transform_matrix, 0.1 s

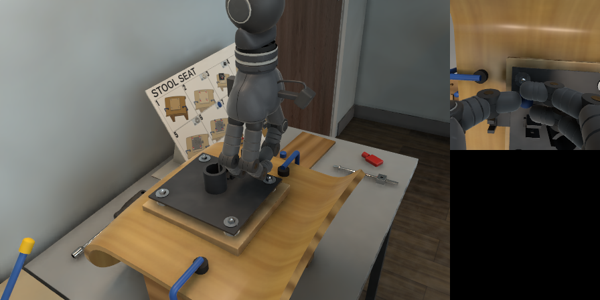R 416 -600 249, -1 0 -100, 78 63 -1, 3, tips 0 -16 159, 15 3 158, -15 16 161. Base. Camera 601 -107 625, -21 -81 -54, -95 29 -7
matrix: -0.629 0.777 -0.005 0.416 0.777 0.629 -0.002 -0.600 0.002 -0.006 -1.000 0.249; gripper: 0.003; thumb: 0.000 -0.016 0.159; index: 0.015 0.003 0.158; middle: -0.015 0.016 0.161
base: 0.000 0.000 0.000

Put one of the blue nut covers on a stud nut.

matrix: -0.629 0.777 -0.006 0.413 0.777 0.629 -0.002 -0.598 0.002 -0.006 -1.000 0.249; gripper: 0.000; thumb: 0.000 -0.012 0.157; middle: -0.015 0.011 0.158
base: 0.000 0.000 -0.001
